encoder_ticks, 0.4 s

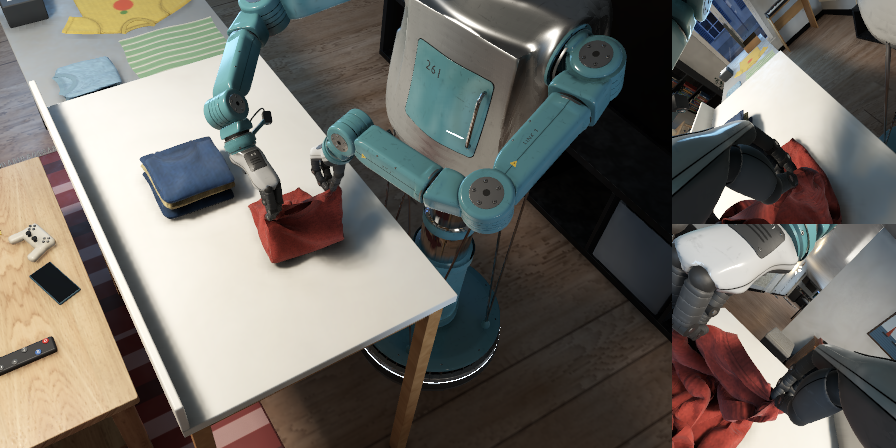R joints 67 40 -81 81 112 -46 -59, 498 -114 134, 3 19 -98, 16 97 19, 0, tips 13 48 120, 22 54 124, 4 57 126. L joints 67 9 -84 94 69 -66 -10, 357 -85 134, 1 17 -99, 3 99 17, 0, tips 17 -43 122, 22 -56 125, 5 -50 122. Torso joints 419. Base. Camera 1027 643 1171, -45 -47 -76, -75 66 3
2812,2504,1131,2970,3324,1520,1375,0,13,48,120,22,54,124,4,57,126,2810,2148,1098,3112,2834,1292,1930,0,17,-43,122,22,-56,125,5,-50,122,419,0,0,2048

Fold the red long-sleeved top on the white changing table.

2751,2536,1186,2928,3396,1466,1227,0,19,75,104,19,31,113,5,42,118,2805,2053,1076,3000,2864,1293,1824,0,20,-75,104,19,-32,112,4,-43,118,419,0,0,2048
